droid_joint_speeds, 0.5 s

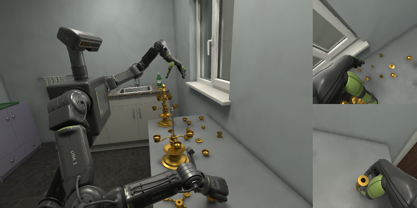R joints 19 43 -20 88 55 -49 28, 545 -292 50, 7 46 -89, 99 -15 0, 9, tips 15 29 124, 16 61 125, 7 44 64, -10 41 57, -21 40 52. L joints 103 47 -66 90 78 -99 41, 528 255 449, -10 -3 -100, -100 -3 10, 96, tips 15 12 123, 21 -106 124, 4 -106 125, -13 -107 122, -28 -104 102. Torso joints 454. Base. Camera 321 -762 572, 6 96 -28, 99 -9 -8

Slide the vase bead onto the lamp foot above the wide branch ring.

[0.00, 0.01, 0.00, 0.02, 0.00, -0.02, 0.02, 1.00, 0.002, 0.000, 0.000, 0.000, 0.000, 0.000, 0.000, 0.002, -0.003, -0.001, 0.005, -0.002, -0.001, 0.003, -0.003, 0.00, 0.00, 0.00, 0.00, 0.00, 0.00, 0.00, 0.00, 0.000, 0.000, 0.000, 0.000, 0.000, 0.000, 0.000, 0.000, 0.000, 0.000, 0.000, 0.000, 0.000, 0.000, 0.000, 0.000, 0.000, 0.000, 0.000]
